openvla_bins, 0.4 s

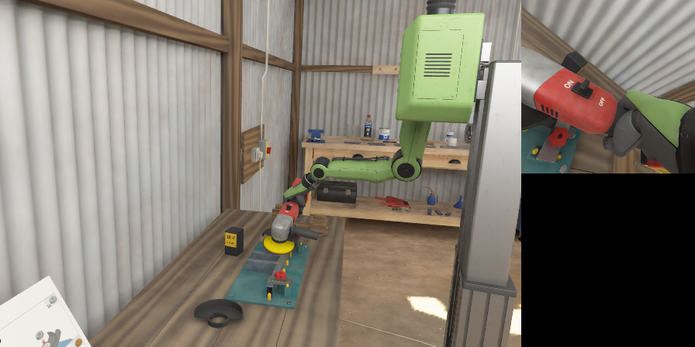R 127 156 1571, 7 92 38, -89 -11 44, 2, tips 10 35 122, 20 55 121, 4 49 122, -12 61 120. Base. Camera 1405, 2 -98 -21

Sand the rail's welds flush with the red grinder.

129 128 131 128 129 127 0 128 128 128 128 128 128 128 128 128 128 128 128 128 128 128
